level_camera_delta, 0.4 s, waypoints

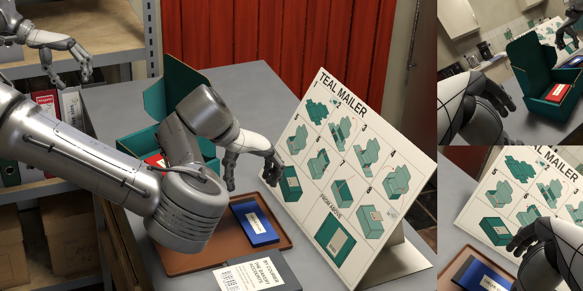R 62 888 1207, -1 100 0, 93 1 36, 69, tips 12 8 134, 25 93 135, 7 93 135, -11 94 131. L -360 827 1537, 33 92 -19, -94 32 -11, 45, tips 14 -20 134, 25 -81 135, 6 -81 135, -12 -81 131. Base. Camera 1864, 0 55 83, 100 0 0

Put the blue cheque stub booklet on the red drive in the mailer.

R511498496500503499501t500499500m500500500r500500500 L500500500t500500500i500501500r500499500 B500500500
